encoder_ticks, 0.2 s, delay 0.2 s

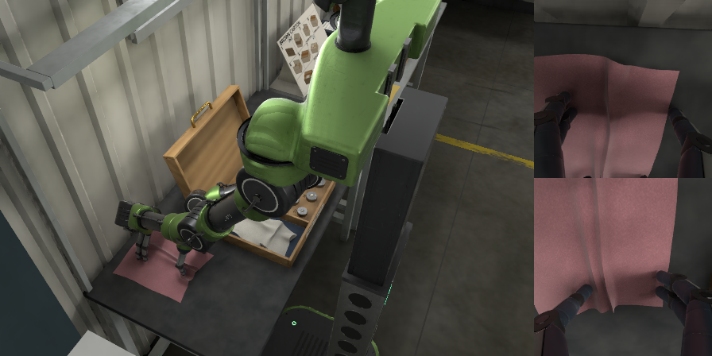R joints -35 11 68 37 -58 113, 446 100 16, 0 0 -100, -5 -100 0, 86, tips 0 -51 146, 12 52 146, -12 52 146. L joints -7 29 40 42 -72 79, 600 91 15, 1 0 -100, -5 -100 0, 126, tips 0 72 145, 12 -77 145, -12 -70 147. Torso joints 812. Base. Camera -180 788 1357, 31 -62 -73, -89 -45 0
1651,2173,2821,2465,1393,3339,86,0,-51,146,12,52,146,-12,52,146,1972,2383,2501,2528,1234,2944,126,0,72,145,12,-77,145,-12,-70,147,812,0,0,2048

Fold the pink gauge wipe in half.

1663,2164,2829,2470,1387,3327,71,0,-40,146,12,43,147,-12,42,147,1983,2386,2493,2529,1230,2933,96,0,54,149,12,-60,150,-12,-59,150,812,0,0,2048
